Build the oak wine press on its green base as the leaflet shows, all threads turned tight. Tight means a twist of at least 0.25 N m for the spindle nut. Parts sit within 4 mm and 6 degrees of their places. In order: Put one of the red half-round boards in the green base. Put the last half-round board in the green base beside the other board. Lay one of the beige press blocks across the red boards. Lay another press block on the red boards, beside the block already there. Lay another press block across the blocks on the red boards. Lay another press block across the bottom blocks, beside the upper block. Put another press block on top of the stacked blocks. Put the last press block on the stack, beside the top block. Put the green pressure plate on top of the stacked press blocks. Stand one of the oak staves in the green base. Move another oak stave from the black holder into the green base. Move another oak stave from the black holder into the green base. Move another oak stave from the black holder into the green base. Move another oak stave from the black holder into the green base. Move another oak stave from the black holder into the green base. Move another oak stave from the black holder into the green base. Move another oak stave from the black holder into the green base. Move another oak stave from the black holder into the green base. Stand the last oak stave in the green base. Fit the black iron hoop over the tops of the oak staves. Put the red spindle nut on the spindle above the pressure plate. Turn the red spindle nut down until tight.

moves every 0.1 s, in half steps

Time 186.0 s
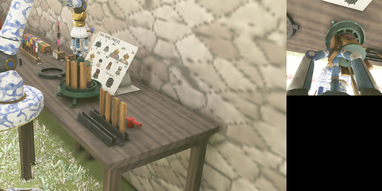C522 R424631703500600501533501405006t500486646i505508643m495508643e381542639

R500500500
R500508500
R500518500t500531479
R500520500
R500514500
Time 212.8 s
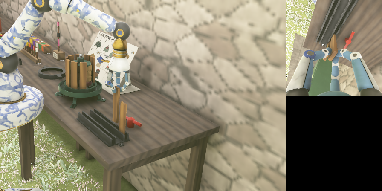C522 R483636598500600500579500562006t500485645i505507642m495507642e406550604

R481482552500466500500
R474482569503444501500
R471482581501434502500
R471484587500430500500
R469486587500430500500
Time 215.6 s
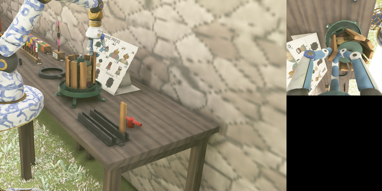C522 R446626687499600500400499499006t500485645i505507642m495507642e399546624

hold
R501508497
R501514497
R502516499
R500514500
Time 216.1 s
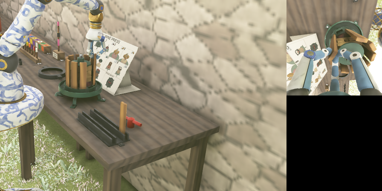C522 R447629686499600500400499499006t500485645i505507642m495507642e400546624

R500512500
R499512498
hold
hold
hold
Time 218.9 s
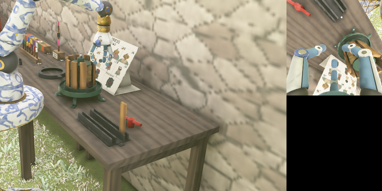C522 R461626654499600500426499568049t500467646i528516646m472516646e393542615

R541508411497566499500
R539510412498566501500
R540512414500566500500
R540516414499564498500
R537516413497564499500
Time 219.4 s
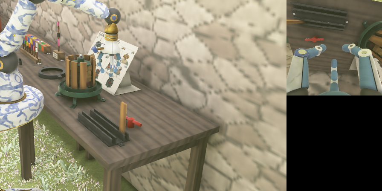C522 R472629629500600501481499598049t500467646i528516646m472516646e396544611

R537516413498566501500
R540518414498566501500
R538520415497564499500
R538520415499564498500
R537520413499566498500
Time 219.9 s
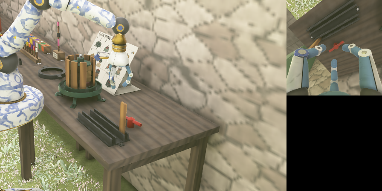C522 R483634605500600501542500591049t500467646i528516646m472516646e404549605

R538522415500564500500
R537522417498562501500
R533522427497556499500e533530473
R525520446499538498500
R516518464499518498500
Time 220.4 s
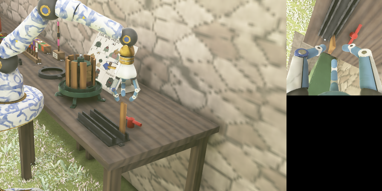C522 R491640586500600501579500561049t500467646i528516646m472516646e413557598

R507510483
hold
R500500500500500500500
hold
hold
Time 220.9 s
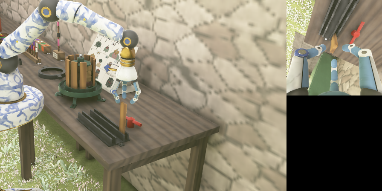C522 R492641585500600500580500560049t500467646i528516646m472516646e414558597

R499508503t500501500i499499500m501500500
R499516504t500506500i494497500m505497500
R501528504497498499500t500511500i490494500m510494500
R501536502t500511500i490494500m510494500
R501528502t500511500i490494500m510494500
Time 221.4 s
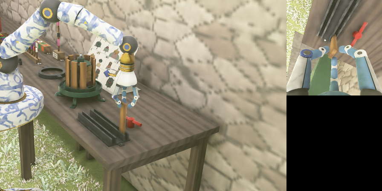C522 R492648586500600499579500561028t500478646i519511647m481511646e416559598

R500514500t500511500i491494500m510494500
Rt500503499i495497498m505497498
Rt500513493i482490489m518490489
Rt500525484i470482475m529482476
R500498500t500531478i469480470m531480471
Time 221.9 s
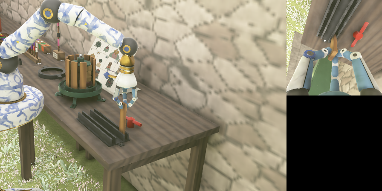C522 R492649586500600499579500561006t500484645i505506642m494506642e416559598

R500488500i476481476m524481476
R500476500t500530479i472480472m528481472
R500458500t500530480
R500446500
R500454500
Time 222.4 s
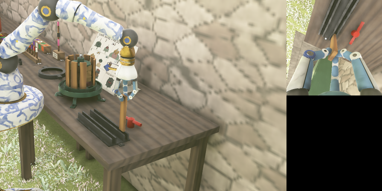C522 R492639586500600499579500561006t500485645i505507642m494507642e414557598

R500468500
R500484500
hold
hold
hold
R495492512500492500500
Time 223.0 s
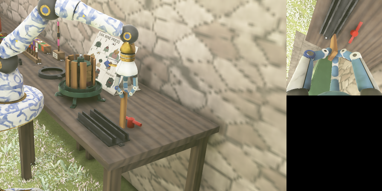C522 R492636586500600499579500562006t500485645i505507642m494507642e413557599

R487484525501480502500
R472482551501464502500
R459482576502450499500
R451482591502444499500
R449484596500442500500
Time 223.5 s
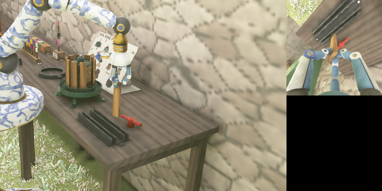C522 R482632604501600500547500588006t500485645i505507642m494507642e405549604

R451486597501442502500
R450486600503442501500
R449488598503442501500
R447488598503440501500
R447488598503442501500
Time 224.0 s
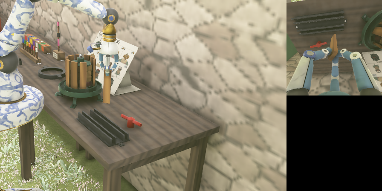C522 R468628632500600501493499600006t500485645i505507642m494507642e394543611

R447490598502442499500
R447490598500442500500
R447490598501444502500
R447490598503444501500
R447492597502442499500
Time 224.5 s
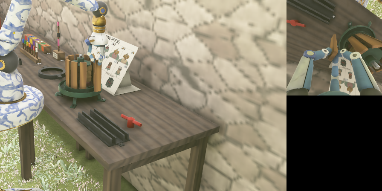C522 R453626659500600501442499581006t500485645i505507642m494507642e387540617

R447494592502444499500
R452496587503448501500
R464502564503464501500
R477506539502482499500
R488506516502492499500
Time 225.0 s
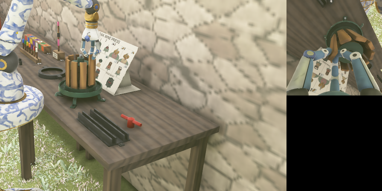C522 R443626676500600502418499557006t500485645i505507642m494507642e387540621

hold
hold
R500498500
hold
hold
R500506500
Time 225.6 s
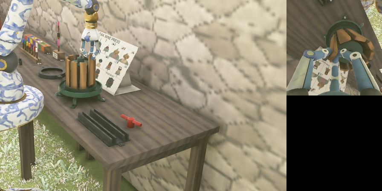C522 R443627676500600502417499556006t500485645i505507642m494507642e387540621

R500514500
R500516500
R500514500e511504494
R500514500
R500512500
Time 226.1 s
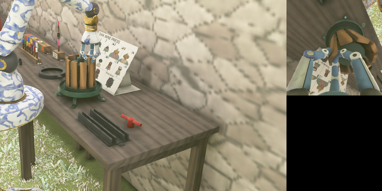C522 R443631676500600502417499556006t500485645i505507642m494507642e389541621

R500506500
hold
hold
hold
R500510500
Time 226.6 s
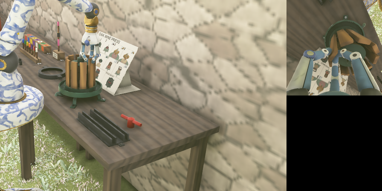C522 R443631676500600502417499556006t500485645i505507642m494507642e389541621

R500518500
R500518500
R500514500
R500508500
hold
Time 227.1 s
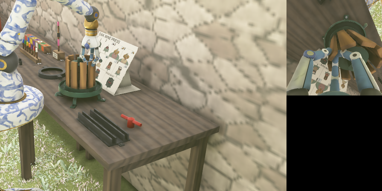C522 R443636677500600502417499556006t500485645i505507642m494507642e391542621

hold
R500500500t500523487i478484481m522484481
R500502500t500508496i492494495m508494495
R500500500t500499500i501500500m499500500
R500496500t500499500i501501500m499501500
R500490500t500499500i501501500m499501500
R500482500t500499499i501501499m499501499
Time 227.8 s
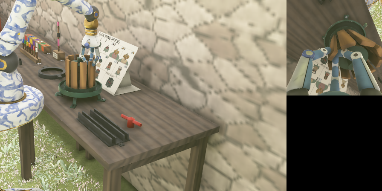C522 R443634677500600502417499556011t500482646i507508643m492508643e391542621

R497462503t500495500i507503501m493503501
R492442513500502500500t500486500i515506502m486506502
R474442544498510501500t500482501i521509503m480509503
R455454575498516501500t500481501i522510503m479510503
R442474594500522500500t500482501i521510502m479510502
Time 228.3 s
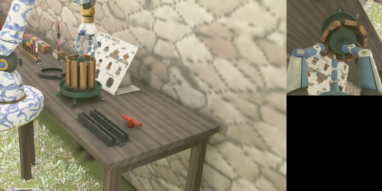C522 R436621688501600501423500563057t500460646i530518646m470518646e387541624

R432490597501524502500t500482501i519510501m481510501
R430504598501526502500t500482500i518510500m482510500
R431514595500526500500t500482500i517509500m483509500
R429522594500526500500t500482500i517509500m483509500
R428528592501524502500t500485500i516509500m484509500
